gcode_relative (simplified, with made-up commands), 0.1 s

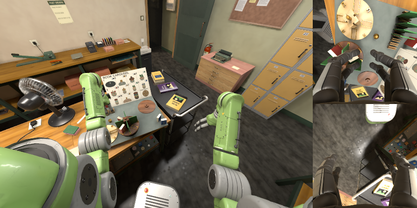R 465 -253 211, 0 1 -100, 0 100 1, 126, tips 18 -74 147, 18 74 147, -18 74 147, -18 -74 147. L 490 407 226, 2 -3 -100, 72 70 0, 24, tips 19 20 147, 18 -20 147, -18 -20 146, -18 20 147. Base. Head 10 48. Camera 103 5 793, 66 12 -74, 17 -98 0

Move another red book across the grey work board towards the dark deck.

T1 G91 G1 X0.4 Y0.8 Z0.1
T2 G91 G1 X0.3 Y0.9 Z-0.5 A0.0 B0.0 C0.0 S23.8
M100 (base) 12.8 16.6 0.0
